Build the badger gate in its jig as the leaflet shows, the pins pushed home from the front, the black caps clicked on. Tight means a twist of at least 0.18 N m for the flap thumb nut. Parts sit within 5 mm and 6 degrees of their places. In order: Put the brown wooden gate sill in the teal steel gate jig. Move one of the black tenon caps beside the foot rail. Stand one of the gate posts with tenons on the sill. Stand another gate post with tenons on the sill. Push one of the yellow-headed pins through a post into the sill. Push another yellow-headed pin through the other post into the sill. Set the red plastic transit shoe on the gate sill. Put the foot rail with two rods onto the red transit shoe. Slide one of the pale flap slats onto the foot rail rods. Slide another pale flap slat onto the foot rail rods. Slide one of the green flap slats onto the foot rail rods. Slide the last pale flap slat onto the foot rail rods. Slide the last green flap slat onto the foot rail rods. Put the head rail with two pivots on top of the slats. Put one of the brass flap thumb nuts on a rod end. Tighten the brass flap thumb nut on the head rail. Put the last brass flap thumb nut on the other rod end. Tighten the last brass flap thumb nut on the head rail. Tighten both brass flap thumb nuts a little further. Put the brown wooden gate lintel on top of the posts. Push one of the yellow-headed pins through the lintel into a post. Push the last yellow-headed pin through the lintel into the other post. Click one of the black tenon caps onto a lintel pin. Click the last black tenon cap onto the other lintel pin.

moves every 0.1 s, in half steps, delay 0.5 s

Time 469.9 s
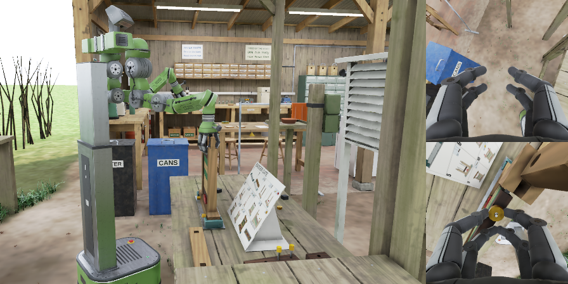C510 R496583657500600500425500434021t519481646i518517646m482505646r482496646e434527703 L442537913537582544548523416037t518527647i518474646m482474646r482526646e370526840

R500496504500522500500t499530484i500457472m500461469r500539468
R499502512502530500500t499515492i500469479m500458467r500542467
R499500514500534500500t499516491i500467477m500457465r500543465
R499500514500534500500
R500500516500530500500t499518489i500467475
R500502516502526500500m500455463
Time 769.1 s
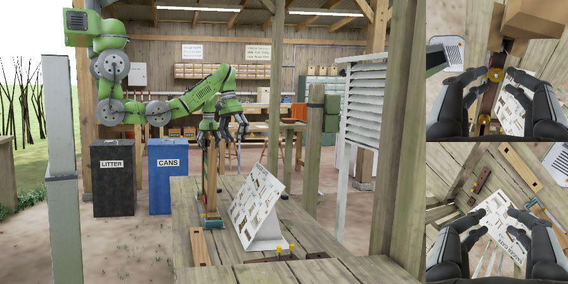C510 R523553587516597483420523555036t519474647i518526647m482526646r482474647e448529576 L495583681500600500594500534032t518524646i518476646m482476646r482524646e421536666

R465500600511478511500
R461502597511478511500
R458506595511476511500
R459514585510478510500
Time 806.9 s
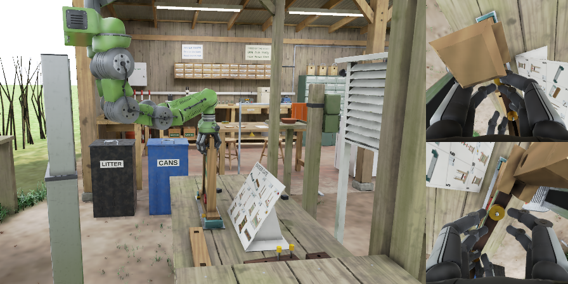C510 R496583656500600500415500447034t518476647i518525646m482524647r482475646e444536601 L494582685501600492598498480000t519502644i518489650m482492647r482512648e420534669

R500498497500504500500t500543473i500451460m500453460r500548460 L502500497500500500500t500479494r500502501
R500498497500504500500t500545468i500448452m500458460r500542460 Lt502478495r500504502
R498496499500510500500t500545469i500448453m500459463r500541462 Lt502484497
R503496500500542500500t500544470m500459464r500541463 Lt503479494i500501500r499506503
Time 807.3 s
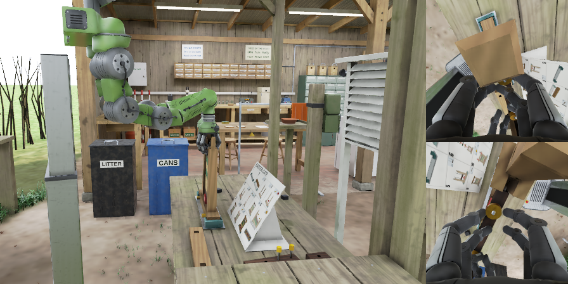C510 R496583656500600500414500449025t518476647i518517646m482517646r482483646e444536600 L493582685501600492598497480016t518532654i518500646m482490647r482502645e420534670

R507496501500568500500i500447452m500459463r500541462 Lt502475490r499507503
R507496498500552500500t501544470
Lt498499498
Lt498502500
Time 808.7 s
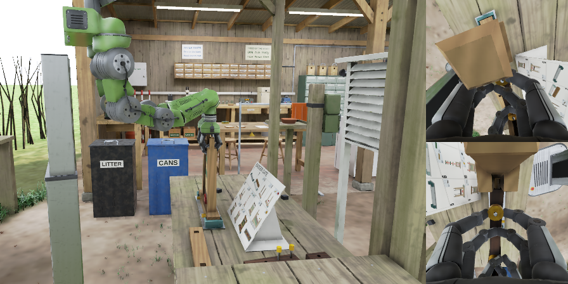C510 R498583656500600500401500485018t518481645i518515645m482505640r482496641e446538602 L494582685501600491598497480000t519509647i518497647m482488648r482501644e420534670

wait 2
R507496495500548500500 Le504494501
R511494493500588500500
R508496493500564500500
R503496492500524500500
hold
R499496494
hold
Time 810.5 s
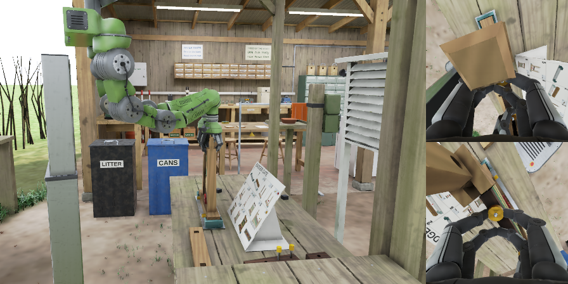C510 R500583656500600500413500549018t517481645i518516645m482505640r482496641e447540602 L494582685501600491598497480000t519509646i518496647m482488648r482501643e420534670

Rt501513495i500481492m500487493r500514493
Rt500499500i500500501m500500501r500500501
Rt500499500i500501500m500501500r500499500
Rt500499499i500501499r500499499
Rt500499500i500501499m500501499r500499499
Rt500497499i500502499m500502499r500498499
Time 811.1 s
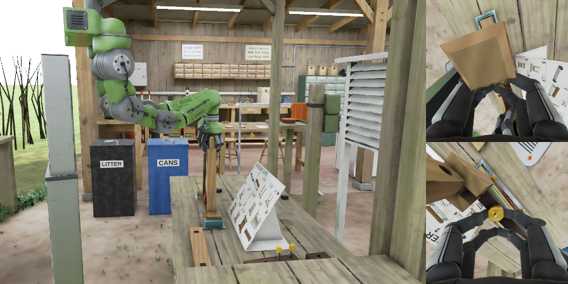C510 R501583655501600501417500556019t517481645i518516645m482505641r482496641e447540602 L494582685501600491598497480000t519509646i518496647m482488648r482501643e420534670

Rt500497500m500502500r500498500
hold
Rt500500501i500503501m500508503r500491503
R500500497500494500500t501501501i500503501m500511504r500488504
R496498499500466500500i500503501m500512504r500488504
R493496499499436502500i500502501m500508503r500492503
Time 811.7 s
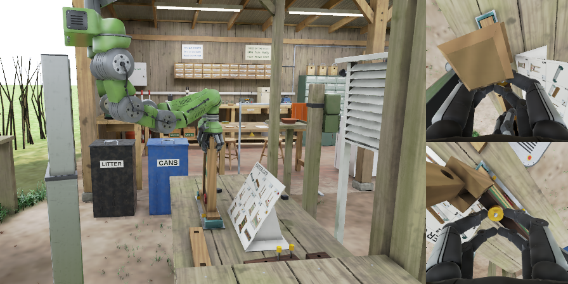C510 R501583655500600500418500557027t517476645i518519645m482508641r482492641e448540602 L494582685501600491598497480000t519509646i518496647m482488648r482501643e420534670

R490496500499424502500m500505501r500495501
R487498500500422500500t500499500i500501500
R487498497500420500500m500502500r500498500
R487498494500420500500
R488500493500420500500
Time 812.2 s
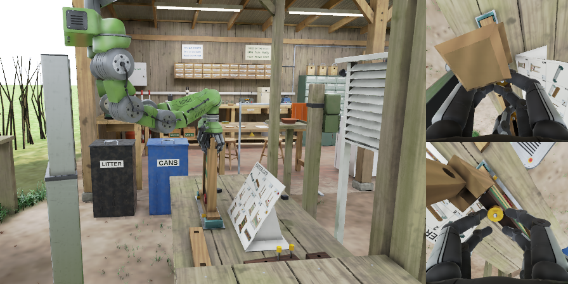C510 R501583655500600500412500547031t518476646i518523646m482519645r482481645e447540602 L494582685501600491598497480000t519508646i518496647m482488648r482501643e420533670

R489500494500426500500
R494498495500454500500
hold
hold
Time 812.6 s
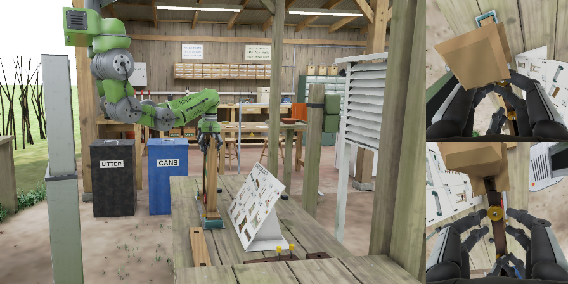C510 R498582656500600500401500490033t518475646i518524646m482523646r482476646e446537602 L494582685501600491598497480000t519508646i518496647m482488648r482501643e420533670

hold
hold
hold
hold
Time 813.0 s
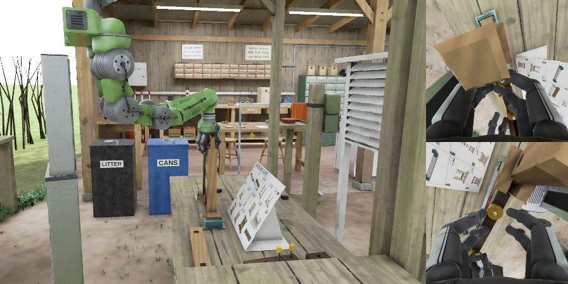C510 R496582655500600499417500444033t518475646i518524646m482524646r482476646e444536601 L494582685501600491598497480000t519508646i518496647m482488648r482501643e420533670

R500500497
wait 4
R500500497503492500500t500505500i500496500m500496500r500504500
R502502497503484500500t500509500
Rt500504500i500496500r500504500
Rt500498500i500496500m500496500r500504500
R500500497500502500500i500501500r500504501
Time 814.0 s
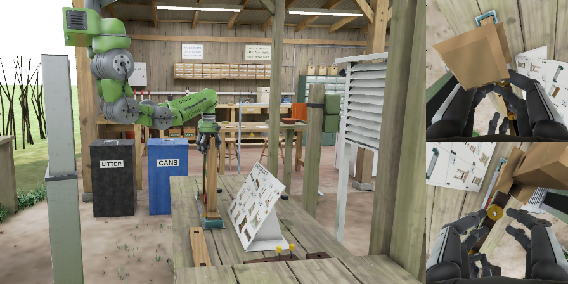C510 R496582655500600499418500443033t518475646i518524646m482524646r482476646e444536600 L494582685501600491598497480000t519508646i518496647m482488648r482501643e420533670

Ri500501500m500496501r500504501
R498498499500502500500t500510497i500487496m500489496r500511496
R498498499t500529487i500461479m500465480r500535479
R500498497500502500500t500541474i500446458m500452459r500548458
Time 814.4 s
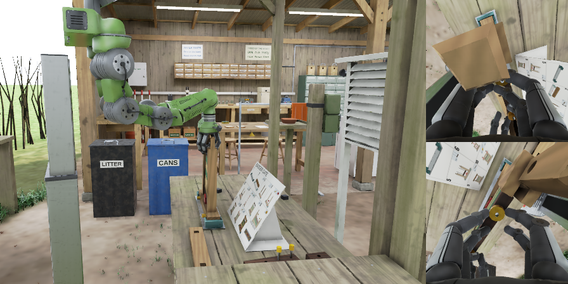C510 R497583655500600500422500437025t518480647i518522647m482521646r482480646e444536600 L494582684501600491598497480000t519508646i518496647m482488648r482501643e420533670

R501498498500510500500t500543470i500444451m500458461r500542460
R505498504503548500500t500542470m500459463r500541463
R505496509503580500500t500535476i500447454m500460466r500540466
R500494513502558501500t500526483i500454462m500460468r500540467
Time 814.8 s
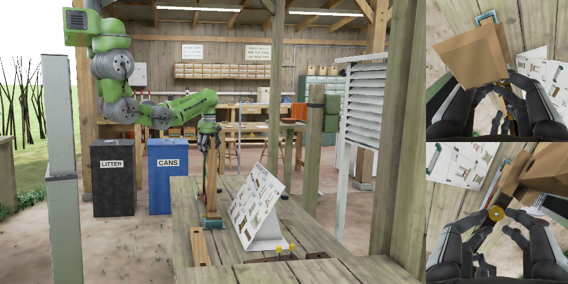C510 R497583655500600500421500438025t518479646i518520646m482515646r482486646e444536600 L494582684501600491598497480000t519508646i518496648m482488648r482501643e420533670

R494496513502522501500t500517491i500464473m500466475r500535474
Rt500513494i500469479m500471481r500530480
Rt500485509i500510505m500512506r500488506
Ri500510504
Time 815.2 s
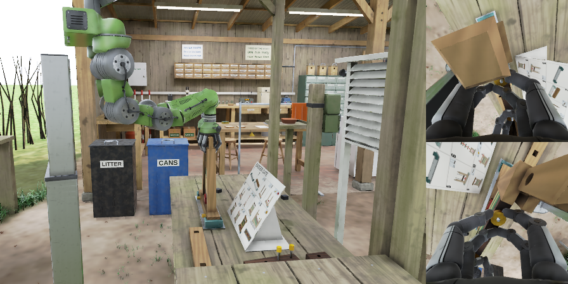C510 R498584653501600500412500452000t519496640i518510643m482504640r482496640e445537600 L494582686501600493598498480000t519507645i518495648m482487648r482498642e420534670

hold
Ri500512504m500509503
R487502510i500513504m500506502
Ri500515505m500505502
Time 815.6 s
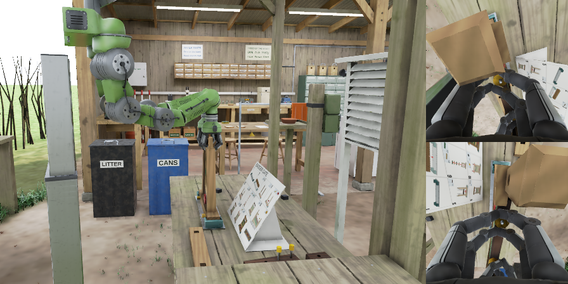C510 R500583654501600500403501476000t519499639i518506643m482504641r482496642e446538601 L493582686501600493598498480000t518506645i518495648m482487648r482498642e420534670

R497498500500500500500i500517505m500504501 L497500500500500500500
Ri500519506
Ri500519505
Ri500518505 Lt495496498
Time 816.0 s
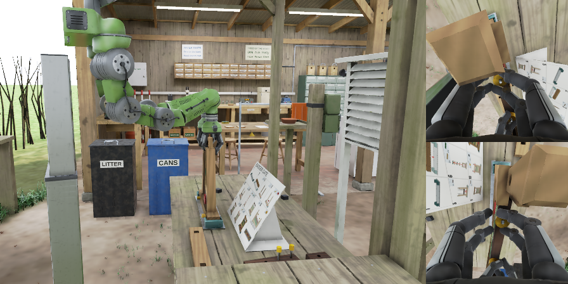C510 R500582654501600500403501476006t519485647i518506643m482513646r482485647e446537601 L493582686501600493598498480000t518506645i518495648m482487648r482498642e420534670

R493504499i500519505m500499500 Lt496496498
Ri500520505
Ri500520505m500498500 Lt497497499
Ri500521505m500497499 Lt498497499
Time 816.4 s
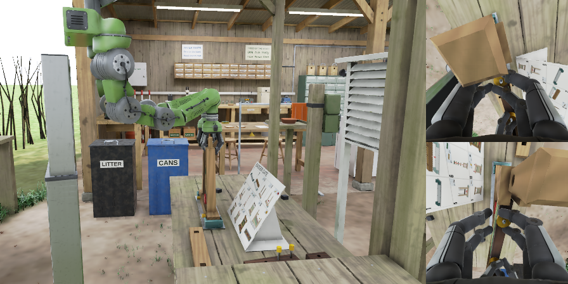C510 R501582654502600499403501475010t519485647i518510645m482518647r482484647e446537601 L493582686501600493598498481000t518507646i518495648m482487648r482498642e420534670

Rt500495500i500528504m500502499r500495500
Rt500490500i500535503m500508498r500490500
Ri500537502m500509498 Lt498498499
Ri500537502 Lt499499500
Ri500537502m500506500 Lr500510505
Ri500537502m500505500
Ri500537501
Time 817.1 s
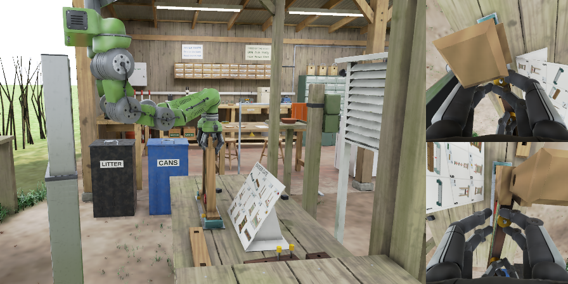C510 R501582654502600499403502475013t519483647i518512645m482519648r482483647e446537601 L493582686501600493598498481000t518507646i518495648m482487648r482498642e420534670

Ri500538501m500503500
Ri500538501
Ri500538501m500501501
Rm500500501 L503500502
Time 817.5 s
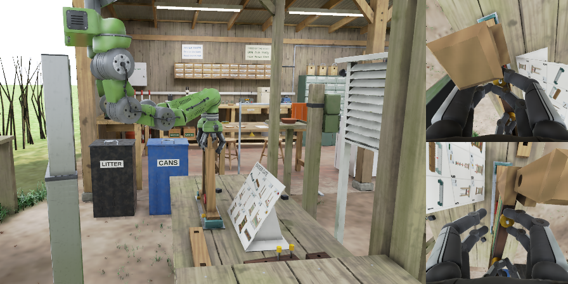C510 R501582654502600499403502475029t519475647i518519645m482526646r482475647e446537601 L493582686500600493598498481000t518506646i518494648m482486648r482497642e419534670

Ri500538501m500499501
Ri500539501m500498500 Lr500513506
Lt500499500
R484508500i500540501m500497500
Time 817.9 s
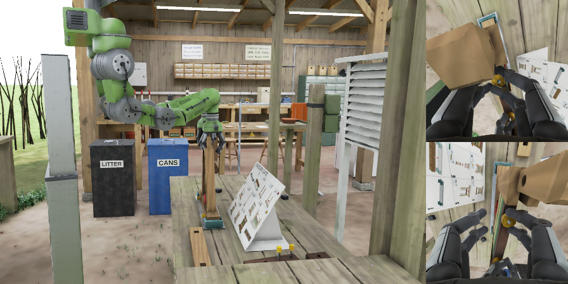C510 R501581654502600500403502475032t519475647i518523645m482529646r482475647e446537601 L493582686500600493598498480000t518508646i518495648m482485649r482495641e419534670

R479510504500500503500
R477512507501498506500i500540501m500496500
R473514509501496506500
R473514512501498506500m500496499
Rm500496499 Lr500514507
hold
Rm500496499 Li500509496
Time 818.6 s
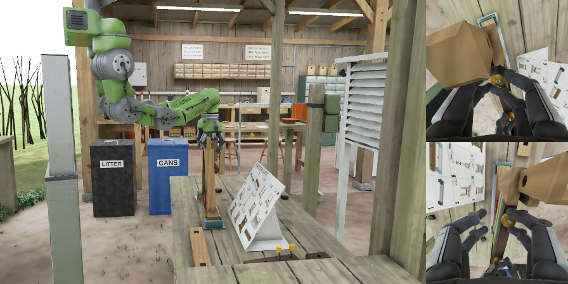C510 R501581654503600500403502475033t519475647i518523645m482528647r482475647e446537601 L493582686500600493598498480000t518508647i518495648m482485649r482494641e420533670

hold
R481514508 Lr500513506
R485512509 Li500510496
R491512505m500496499
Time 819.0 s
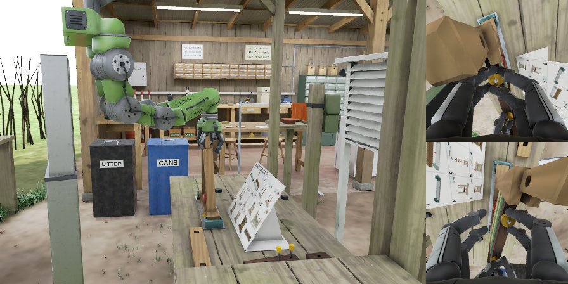C510 R500581654501600500404501471032t519475647i518523645m482527647r482475647e446536602 L493582685500600493598498480000t518507647i518493649m482484649r482494640e420533670

R496510502502504501500m500495499
R500508500
R502508497
R504506495500502500500m500491498
R503506492i500534500
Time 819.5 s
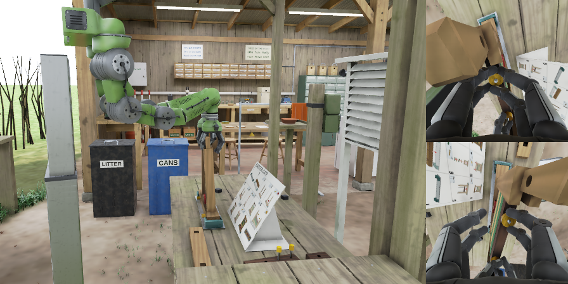C510 R500581654501600500404500471033t519475647i518524646m482527647r482475647e447536602 L493582685500600493598498480000t518507647i518493648m482485649r482495640e420533670

R503506492i500513500m500494499 Li500506497r500508504
Ri500477500 Li500503499r501504503
Ri500469500m500502501 Lr501503502
Ri500475499m500503501 Lt499498500r501502502
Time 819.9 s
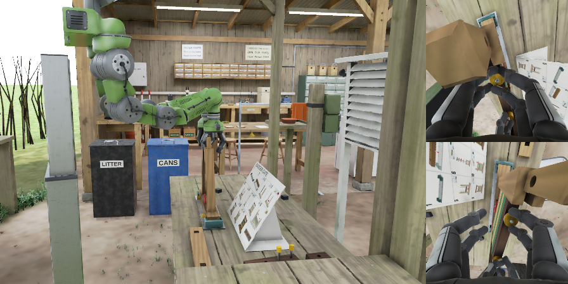C510 R502581655500600500404500471038t519475647i518529647m482530647r482475647e448536602 L493582685500600492598498480000t518509647i518495648m482486649r482497641e420533670

Ri500487498m500504501 Li500502499r501502502
R501500493i500499499m500505501 Lt500499500r501501502
R501494493i500498499
R499488494i500497500m500505502
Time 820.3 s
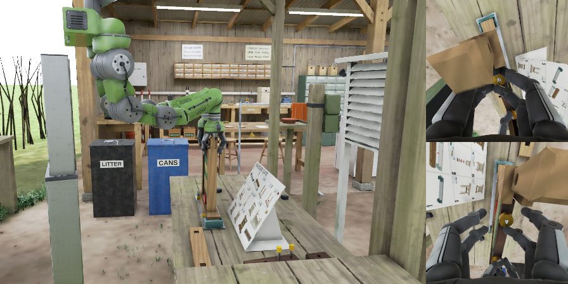C510 R503582654500600500404500471054t519475647i518545649m482519645r482475647e448536602 L494582686501600492598498480000t518510648i518498647m482488648r482501643e420533670

R495484496m500505502
R490484500500502500500i500498500
R481490508499506502500m500503500
R476494511499506502500m500500499
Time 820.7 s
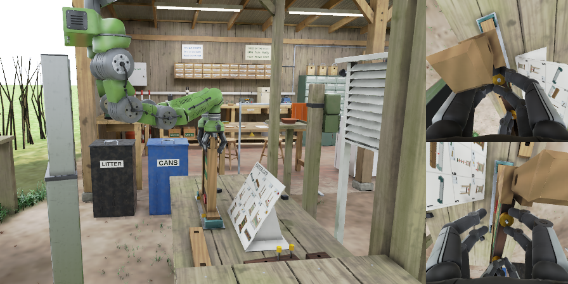C510 R503581654500600500404500472038t519475647i518528647m482521645r482475647e448536602 L494582686501600492598498480000t519510648i518498647m482488648r482500643e420533670

R479498511500506500500
R485500506m500499500 Lt500499500
hold
hold
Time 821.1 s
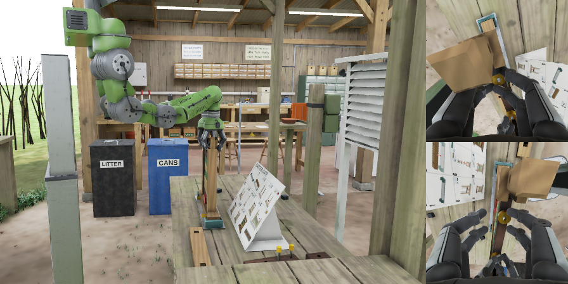C510 R502578654500600500404500473035t519475647i518525647m482526647r482475647e448535602 L494582686501600492598498480000t519510648i518498647m482488648r482500643e420533670

hold
R498506503
R496512505500502500500
R495516503
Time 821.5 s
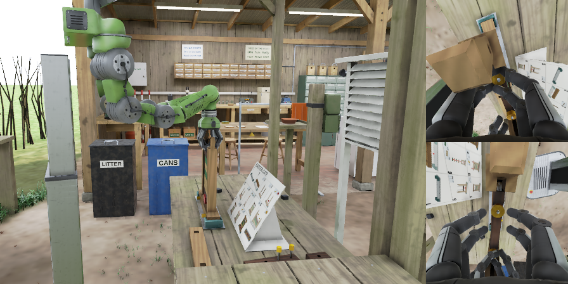C510 R498578657500600500403500477035t519475647i518525647m482526647r482475647e446535603 L494582686501600492598498480000t519510648i518498647m482488648r482500643e420533670

R496518502
R498516499
R501510498
R500506497
R498500499
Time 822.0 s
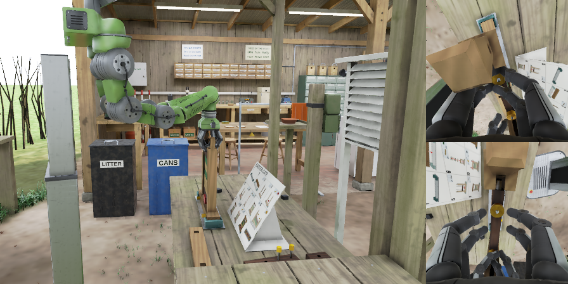C510 R498579657500600500403500477035t519475647i518525647m482525647r482475647e446535603 L494582686501600492598498480000t519510648i518498647m482488648r482500643e420533670

hold
hold
hold
R498500499
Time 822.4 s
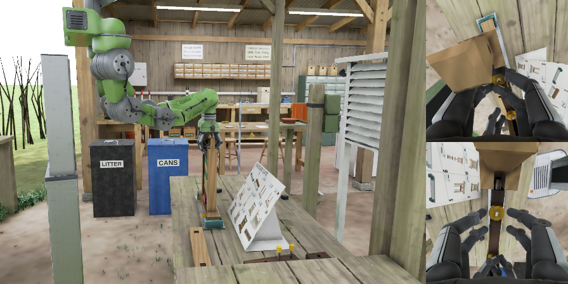C510 R497583658500600500403500477035t519475647i518525647m482525647r482475647e446537603 L494582686501600492598498480000t519510648i518498647m482488648r482500643e420533670

hold
R497500500
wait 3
Rt500506500i500494500m500494500r500506500
R501498498
R501498498500502500500t500506500i500494500m500494500r500506500
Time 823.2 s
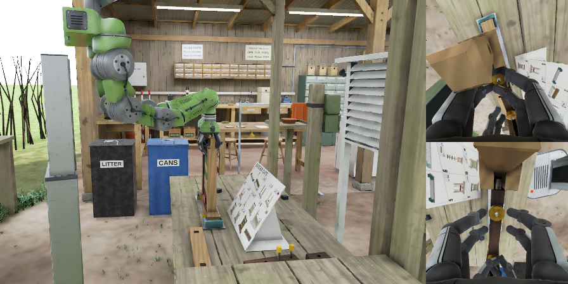C510 R497583658500600500403500477035t519475647i518525647m482525647r482475647e446538603 L494582686501600492598498480000t519510648i518498647m482488648r482500643e420533670

Ri500497500
Rt500517493i500475490m500476490r500524490
R500500497500502500500t500532482i500456472m500457472r500543472
Rt500538475i500449461m500455464r500545464
Rt500532481i500455469m500470479r500530479
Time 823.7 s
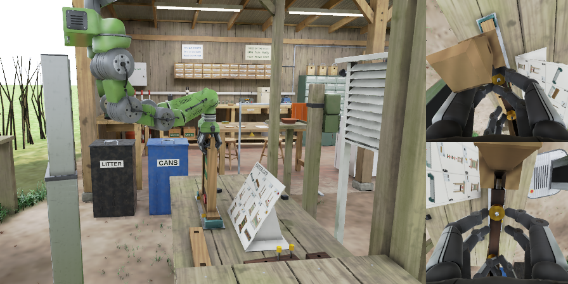C510 R497583658500600500403500478025t519480647i518521647m482521647r482479647e446537603 L494582686501600492598498480000t519510648i518498647m482488648r482500643e420533670

R498498499500502500500t500529484i500458473m500474483r500526483
R498498499500506500500t500528485i500459474m500475484r500525484
R501498498500520500500t500527485i500459475
R504498498500532500500m500476484r500524484
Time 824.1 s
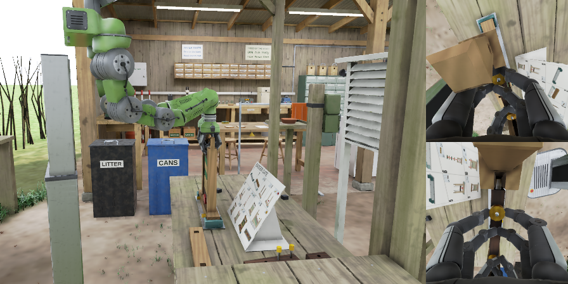C510 R498583658500600500402500479019t519483646i518518646m482505641r482495641e446537603 L494582686501600492598498480000t519510649i518498647m482488648r482500643e420533670

R503498500501524498500t501527486i500460476m500476485r500524485
R501498498501510498500
Rt502527485i500459475m500475484r500525484
hold
R500498500t501521490i499467483m500481489r500519489
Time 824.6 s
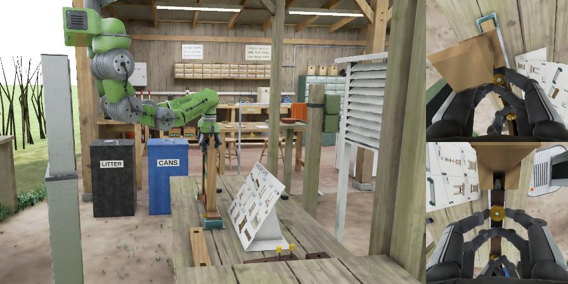C510 R498583658499600500401499486019t518483646i518519646m482505641r482495641e446538603 L494582686501600492598498480000t519510649i518498647m482488648r482500643e420533670

Rt500507497i500488496m500493497r500507497
Rt500499500i500500501m500501500r500499500
Rt500499500i500501500
Rt501499500i500501500m500501500r500499500
Rt500498500i500501499m500501500r500499500
Rt501495500i500504499m500508501r500492501
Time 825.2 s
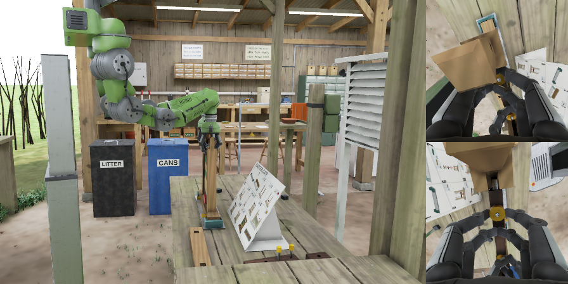C510 R498583658500600500400500496020t517483646i518519646m482505641r482495641e446538603 L494582686501600493598497480000t519510649i518498647m482488648r482500643e420533670

Rt501494500i500504499m500512503r500488503
Rt501497501i500503500m500513504r500487504
Ri500501500m500510503r500490503
Rm500506502r500494502
Rm500504501r500496501
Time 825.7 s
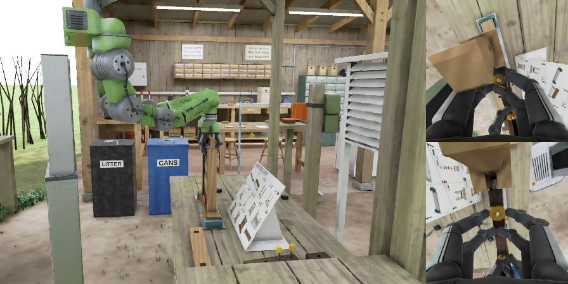C510 R498583658500600500400500496026t517480646i518522647m482507642r482492642e447538603 L494582686501600492598498480000t519510649i518498647m482488648r482500643e420533670

hold
hold
R498492499 Li500501499m500502499r500501501
R498482499 Lt500499500i500501500m500501500r500499500
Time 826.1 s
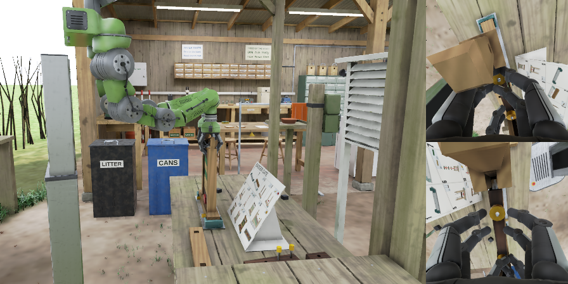C510 R498583658500600500400500496035t518475647i518526646m482521645r482479645e447538603 L494582686501600492598498480000t519510649i518498647m482488648r482500643e420533670

R498474499 Lt500501500i500499500m500499500r500501500
R498470499 Lt500503500i500498500m500499500r500503501
R498472499 Lt500504500i500497500m500498500r500504501
R498480499 Lt500504500i500497500m500497499r500505501
R498490499 Lt500506499i500486500m500494499r500515503
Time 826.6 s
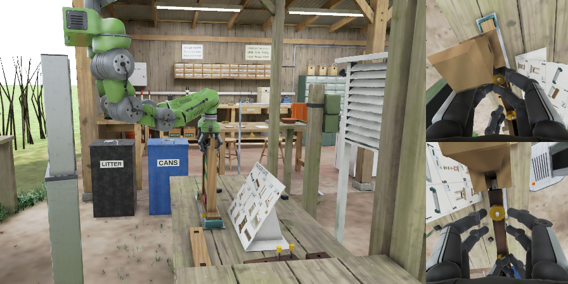C510 R498583658500600500400500496034t518475647i518526646m482524646r482476646e447538603 L494582686501600492598498480000t519510649i518498647m482488648r482500643e420533670

Lt500509499i500479499m500490499r500526505
Lt500511499i500478499m500488499r500534505
Lt499508498i500489499m500493499r500533503
Li500497501m500498500r500514501
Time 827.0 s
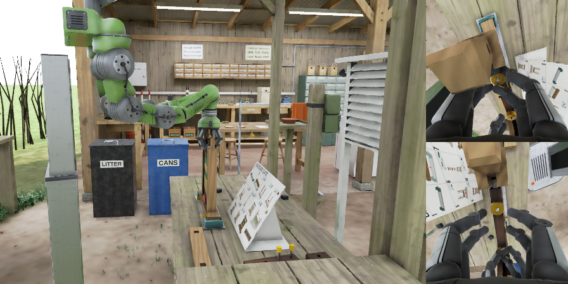C510 R498577658500600500400500496034t518475647i518526646m482524646r482476646e447535604 L494582686501600493598498480000t519512649i518496647m482486648r482499642e420533670

L498494499t500501500i500501501m500501500r500496501
L496478499t500499500r500490500
R497496498 L496464499
L496466502t500499500
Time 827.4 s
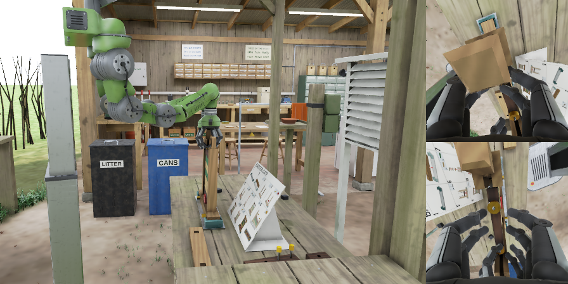C510 R498576658500600500400500496034t518475647i518526646m482524646r482476646e447534604 L493582686501600493598498480028t519522648i518478646m482477647r482520646e420533670

L499472502r500498500
L500484500
L498494499
hold
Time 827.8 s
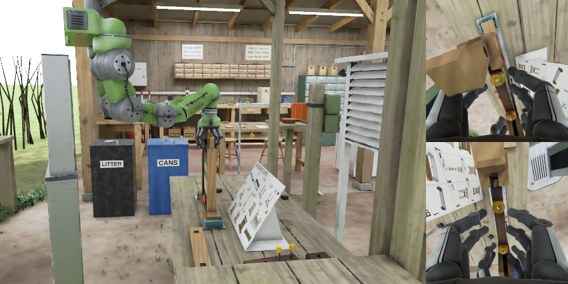C510 R499576658500600500400500496034t518475647i518526646m482524646r482476646e447534604 L494581686501600493598498480035t519526647i518475647m482475647r482529647e420533670

hold
hold
hold
hold
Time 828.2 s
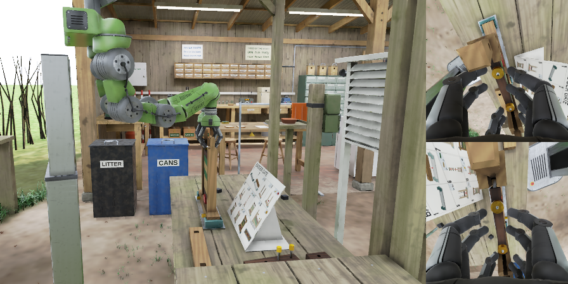C510 R498575658500600500400500496034t518475647i518526646m482524646r482476646e447534604 L493575687501600493598498481034t518525647i518475647m482475647r482525646e420529670

R497498498
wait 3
R498474499t500494499i500505500m500506500r500494500 L497474500
R499452494t500489499i500510500m500511500r500489500 L500448503
R501458470t500485500i500515500m500516500r500484500 L513428503
R505476443t500483500i500517500m500518500r500482500 L523418506
R510500419500498500500t500486500i500515500m500515500r500485500 L520416526
